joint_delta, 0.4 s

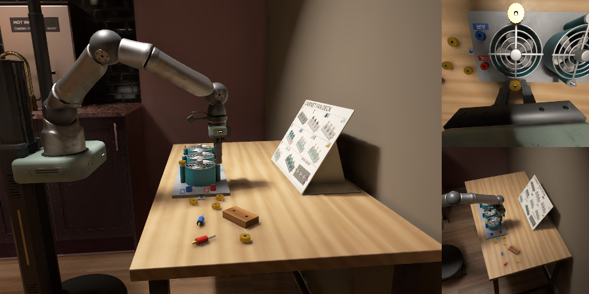R joints 44 54 47 84 -43 61 -172, 618 -156 92, 0 -1 -100, -10 100 -1, 24. Torso joints 532. Camera 559 -1179 374, 7 97 -23, 100 -7 -2

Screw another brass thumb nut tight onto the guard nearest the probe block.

R480485463498535487653476
